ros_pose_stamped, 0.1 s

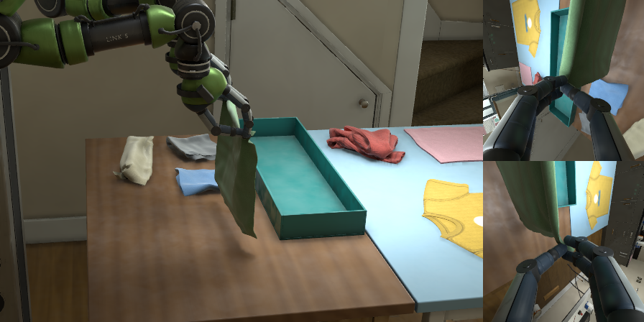R 393 -218 273, 67 0 -74, 74 0 67, 0, tips 0 -3 145, 12 9 148, -12 2 145. L 392 7 272, 67 0 -74, -74 0 -67, 0, tips 0 3 146, 12 -2 146, -12 -7 147. Base. Camera 127 -1543 788, 18 90 -39, 98 -18 4
right_pose: {position: {x: 0.3929, y: -0.2176, z: 0.2725}, orientation: {x: 0.660, y: 0.660, z: 0.255, w: 0.254}}
right_gripper: {position: 0.0000}
right_thumb: {thumb_x: 0.0000, thumb_y: -0.0029, thumb_z: 0.1453}
right_index: {index_x: 0.0115, index_y: 0.0090, index_z: 0.1481}
right_middle: {middle_x: -0.0115, middle_y: 0.0024, middle_z: 0.1455}
left_pose: {position: {x: 0.3919, y: 0.0069, z: 0.2715}, orientation: {x: -0.661, y: 0.659, z: -0.253, w: 0.253}}
left_gripper: {position: 0.0000}
left_thumb: {thumb_x: 0.0000, thumb_y: 0.0035, thumb_z: 0.1455}
left_index: {index_x: 0.0115, index_y: -0.0024, index_z: 0.1462}
left_middle: {middle_x: -0.0115, middle_y: -0.0073, middle_z: 0.1467}
base: {forward: 0.0000, left: 0.0000, turn_left: 0.000}

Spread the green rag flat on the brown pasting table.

right_pose: {position: {x: 0.3946, y: -0.2174, z: 0.2695}, orientation: {x: 0.660, y: 0.660, z: 0.255, w: 0.254}}
right_thumb: {thumb_x: 0.0000, thumb_y: 0.0105, thumb_z: 0.1385}
right_index: {index_x: 0.0115, index_y: -0.0050, index_z: 0.1424}
right_middle: {middle_x: -0.0115, middle_y: -0.0049, middle_z: 0.1420}
left_pose: {position: {x: 0.3934, y: 0.0066, z: 0.2686}, orientation: {x: -0.661, y: 0.659, z: -0.253, w: 0.253}}
left_thumb: {thumb_x: 0.0000, thumb_y: -0.0102, thumb_z: 0.1386}
left_index: {index_x: 0.0115, index_y: 0.0062, index_z: 0.1418}
left_middle: {middle_x: -0.0115, middle_y: 0.0036, middle_z: 0.1421}
base: {forward: -0.0001, left: 0.0000, turn_left: 0.000}
